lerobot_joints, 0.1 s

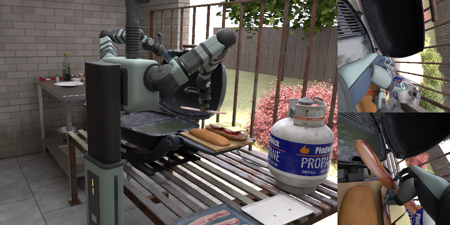R joints 133 28 40 128 27 16 -35, 444 -83 382, 0 0 -100, 83 55 0, 17, tips 14 18 90, 14 59 91, 5 37 54, -8 35 49. L joints 148 55 75 140 60 12 113, 466 116 658, 68 -73 1, -48 -43 77, 39, tips 12 -4 104, 13 -74 105, 6 -37 62, -8 -34 55. Torso joints 782. Base. Camera -781 -1201 772, 64 73 -24, 75 -66 2
{"right_j1.pos": 133.0, "right_j2.pos": 28.2, "right_j3.pos": 39.9, "right_j4.pos": 128.4, "right_j5.pos": 26.8, "right_j6.pos": 16.1, "right_j7.pos": -34.8, "right_grip.pos": 22, "right_thumb_x.pos": 13.8, "right_thumb_y.pos": 17.7, "right_thumb_z.pos": 90.4, "right_index_x.pos": 14.3, "right_index_y.pos": 58.5, "right_index_z.pos": 90.7, "right_middle_x.pos": 5.2, "right_middle_y.pos": 36.8, "right_middle_z.pos": 54.3, "right_ring_x.pos": -8.4, "right_ring_y.pos": 35.0, "right_ring_z.pos": 48.5, "left_j1.pos": 147.9, "left_j2.pos": 54.6, "left_j3.pos": 75.0, "left_j4.pos": 139.6, "left_j5.pos": 60.3, "left_j6.pos": 12.3, "left_j7.pos": 113.2, "left_grip.pos": 49, "left_thumb_x.pos": 12.4, "left_thumb_y.pos": -3.7, "left_thumb_z.pos": 104.5, "left_index_x.pos": 12.7, "left_index_y.pos": -74.4, "left_index_z.pos": 105.1, "left_middle_x.pos": 5.5, "left_middle_y.pos": -36.7, "left_middle_z.pos": 62.4, "left_ring_x.pos": -8.0, "left_ring_y.pos": -33.8, "left_ring_z.pos": 54.9, "t1.pos": 782.2, "forward.pos": 0.0, "left.pos": 0.0, "turn_left.pos": 0.0}

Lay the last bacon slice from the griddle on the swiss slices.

{"right_j1.pos": 134.5, "right_j2.pos": 29.1, "right_j3.pos": 37.7, "right_j4.pos": 128.4, "right_j5.pos": 30.2, "right_j6.pos": 18.2, "right_j7.pos": -27.9, "right_grip.pos": 3, "right_thumb_x.pos": 13.9, "right_thumb_y.pos": 20.8, "right_thumb_z.pos": 89.5, "right_index_x.pos": 14.8, "right_index_y.pos": 55.2, "right_index_z.pos": 89.6, "right_middle_x.pos": 5.2, "right_middle_y.pos": 36.8, "right_middle_z.pos": 55.0, "right_ring_x.pos": -8.4, "right_ring_y.pos": 34.5, "right_ring_z.pos": 49.0, "left_j1.pos": 147.9, "left_j2.pos": 54.6, "left_j3.pos": 75.0, "left_j4.pos": 139.6, "left_j5.pos": 60.3, "left_j6.pos": 12.3, "left_j7.pos": 113.3, "left_grip.pos": 49, "left_thumb_x.pos": 12.1, "left_thumb_y.pos": -3.5, "left_thumb_z.pos": 104.9, "left_index_x.pos": 12.6, "left_index_y.pos": -74.9, "left_index_z.pos": 104.7, "left_middle_x.pos": 5.5, "left_middle_y.pos": -36.7, "left_middle_z.pos": 61.7, "left_ring_x.pos": -8.0, "left_ring_y.pos": -33.8, "left_ring_z.pos": 55.0, "t1.pos": 782.2, "forward.pos": 0.0, "left.pos": 0.2, "turn_left.pos": 0.0}
